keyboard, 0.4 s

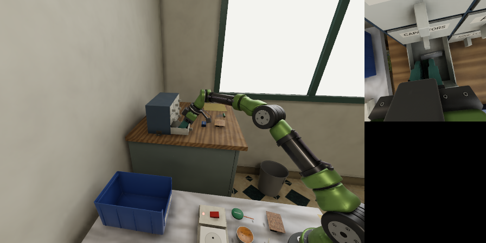R -6 379 736, -52 85 10, 16 -1 99, 18. Camera 405, 0 42 91, 100 0 0

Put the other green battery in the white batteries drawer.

> d8 r12 s1
